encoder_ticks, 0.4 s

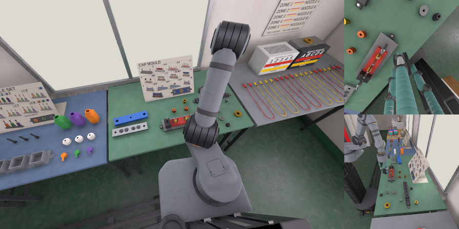R joints -11 38 31 133 -5 19 -29, 458 -98 168, -1 0 -100, -5 -100 0, 47. Torso joints 872. Base. Head -8 57. Camera 10 159 893, 54 -7 -84, -13 -99 0
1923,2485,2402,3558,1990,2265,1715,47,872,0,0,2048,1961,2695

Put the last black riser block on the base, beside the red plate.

1940,2411,2399,3511,1968,2324,1569,38,872,0,0,2048,1961,2695
